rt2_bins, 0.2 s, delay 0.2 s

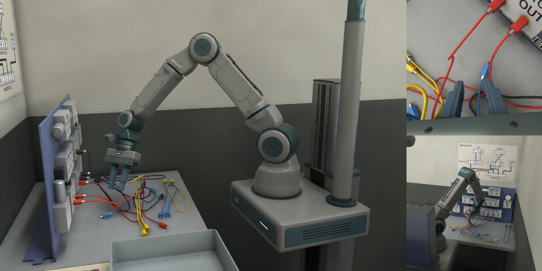R 556 -183 102, 31 34 -89, 73 -68 0, 30. Base. Camera 648 1034 555, -30 -92 -23, -95 31 -1

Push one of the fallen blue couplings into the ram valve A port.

0 128 128 128 128 128 128 186 128 128 128
